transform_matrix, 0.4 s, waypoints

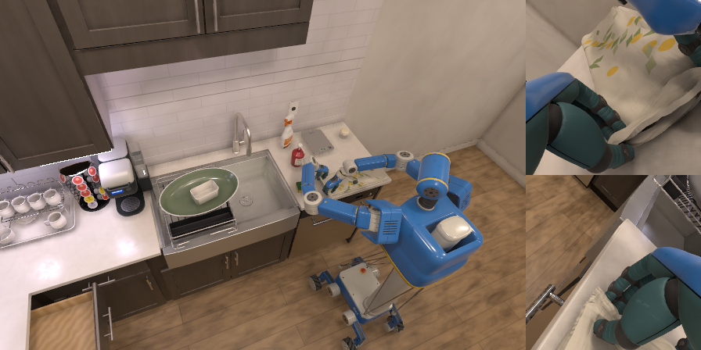R 486 160 930, 0 -8 -100, 6 99 -8, 17, tips 15 31 124, 21 66 125, 4 60 126. L 606 154 931, 0 -10 -100, -1 100 -10, 14, tips 15 -30 125, 21 -59 126, 4 -59 125. Base. Camera -391 1103 2475, 57 -30 -77, -39 -92 7
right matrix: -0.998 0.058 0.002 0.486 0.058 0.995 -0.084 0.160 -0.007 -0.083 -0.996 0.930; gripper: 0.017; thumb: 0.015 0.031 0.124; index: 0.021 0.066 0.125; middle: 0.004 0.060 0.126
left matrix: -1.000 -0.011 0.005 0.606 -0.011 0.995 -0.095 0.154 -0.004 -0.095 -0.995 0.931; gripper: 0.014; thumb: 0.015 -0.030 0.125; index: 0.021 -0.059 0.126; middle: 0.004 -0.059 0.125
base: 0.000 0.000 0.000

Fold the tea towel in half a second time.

right matrix: -0.998 0.058 -0.002 0.487 0.058 0.995 -0.087 0.154 -0.004 -0.087 -0.996 0.926; gripper: 0.012; thumb: 0.015 0.029 0.125; index: 0.021 0.058 0.125; middle: 0.004 0.051 0.125
left matrix: -1.000 -0.011 0.002 0.607 -0.011 0.996 -0.092 0.151 -0.001 -0.092 -0.996 0.927; gripper: 0.000; thumb: 0.015 -0.037 0.124; index: 0.021 -0.050 0.125; middle: 0.004 -0.052 0.125
